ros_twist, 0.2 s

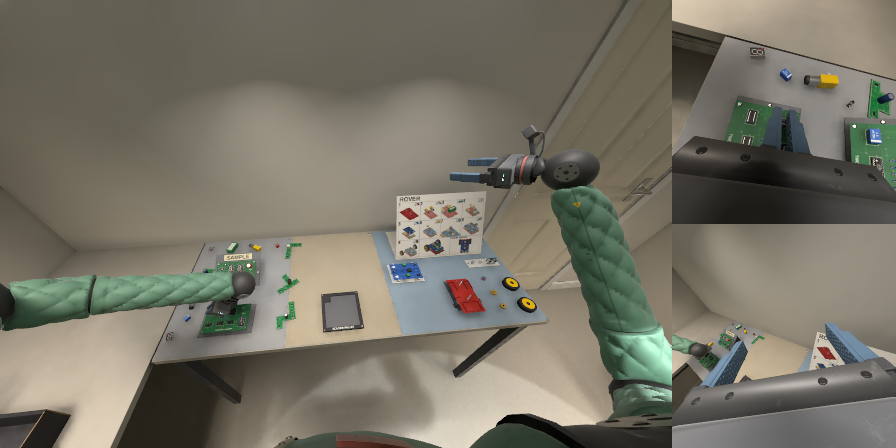R 675 -434 532, 74 58 -34, 61 -79 -1, 110. L 597 407 50, 1 73 -68, 100 -2 0, 8. Base. Camera 145 -11 841, 74 -8 -67, -11 -99 0

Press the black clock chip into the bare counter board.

right_twist: {linear: {x: 0.000, y: 0.000, z: 0.000}, angular: {x: 0.00, y: 0.00, z: 0.00}}
right_gripper: {position: 0.110}
left_twist: {linear: {x: 0.000, y: 0.002, z: 0.001}, angular: {x: 0.00, y: 0.00, z: 0.02}}
left_gripper: {position: 0.000}
cmd_vel: {linear: {x: 0.000, y: 0.000}, angular: {z: 0.00}}
